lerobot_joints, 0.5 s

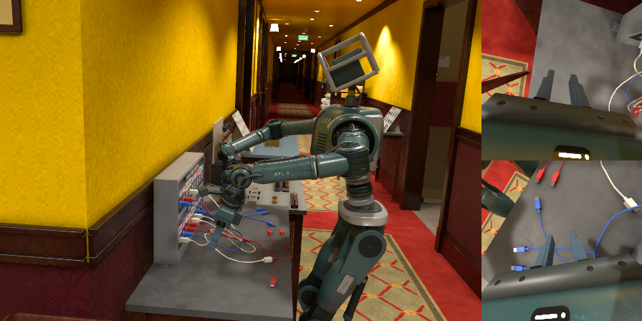R joints 79 35 -99 80 120 -75 -98, 439 -107 106, -40 42 -82, 72 69 0, 29. L joints 84 86 -95 87 90 -59 1, 457 554 161, 34 0 -94, 0 -100 0, 29. Torso joints 443. Base. Camera 287 1739 645, 8 -98 -20, -99 -9 4
{"right_j1.pos": 78.7, "right_j2.pos": 34.7, "right_j3.pos": -98.6, "right_j4.pos": 79.7, "right_j5.pos": 119.7, "right_j6.pos": -74.9, "right_j7.pos": -97.6, "right_grip.pos": 26, "left_j1.pos": 84.1, "left_j2.pos": 86.1, "left_j3.pos": -95.0, "left_j4.pos": 86.7, "left_j5.pos": 89.8, "left_j6.pos": -58.9, "left_j7.pos": 0.9, "left_grip.pos": 26, "t1.pos": 443.4, "forward.pos": 0.0, "left.pos": 0.0, "turn_left.pos": 0.0}

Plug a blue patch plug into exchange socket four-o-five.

{"right_j1.pos": 78.1, "right_j2.pos": 30.2, "right_j3.pos": -100.3, "right_j4.pos": 74.3, "right_j5.pos": 112.8, "right_j6.pos": -92.8, "right_j7.pos": -128.2, "right_grip.pos": 26, "left_j1.pos": 84.0, "left_j2.pos": 86.1, "left_j3.pos": -95.0, "left_j4.pos": 86.7, "left_j5.pos": 89.8, "left_j6.pos": -58.8, "left_j7.pos": 0.9, "left_grip.pos": 26, "t1.pos": 444.4, "forward.pos": 0.2, "left.pos": 0.1, "turn_left.pos": 0.0}
